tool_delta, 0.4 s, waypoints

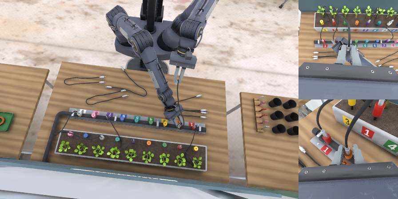R 238 1074 239, 47 61 -64, -81 0 -59, 23. L 167 744 377, -12 79 -60, -98 0 20, 11. Base. Camera 1957, 4 94 35, 100 -5 0

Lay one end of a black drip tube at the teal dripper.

R464525397494488490500 L508504509500500500489 B500500500
